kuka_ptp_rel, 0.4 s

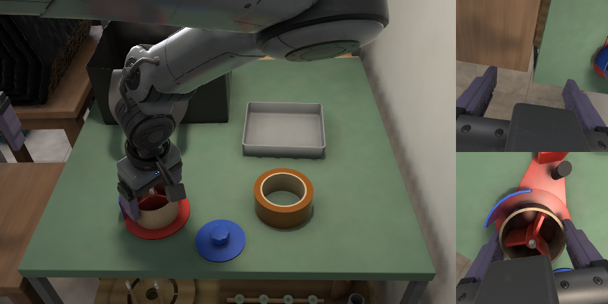R joints 56 55 -101 99 -40 -21 76, 397 -273 824, 14 15 -98, 73 -68 0, 82. L joints 10 -7 -38 101 1 -113 37, 392 -27 971, 0 0 -100, 0 -100 0, 94. Torso joints 551. Camera -97 -463 1397, 73 7 -68, 4 -100 -6

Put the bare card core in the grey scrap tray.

R: PTP_REL {A1 0.81, A2 1.00, A3 0.61, A4 1.74, A5 -1.53, A6 -0.22, A7 0.85}
R: GRIP(79.1)
L: PTP_REL {A1 0.03, A2 -0.04, A3 -0.02, A4 -0.07, A5 0.01, A6 0.04, A7 0.02}
